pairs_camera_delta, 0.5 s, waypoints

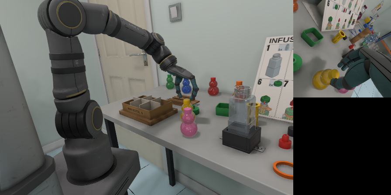R 141 -8 660, 13 95 29, 82 6 -57, 31, tips 13 16 105, 17 59 106, 4 60 106. Base. Camera 314, -13 -95 -29

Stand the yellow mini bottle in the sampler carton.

position x=+2 y=+19 z=+6 rotation rx=+0.1 ry=+0.0 rz=+0.0 grip=-28 thumb thumb_x=+0 thumb_y=+7 thumb_z=-1 index index_x=+0 index_y=-13 index_z=-1 middle middle_x=+0 middle_y=-11 middle_z=-1 | base forward=+0 left=+0 turn_left=+0.0
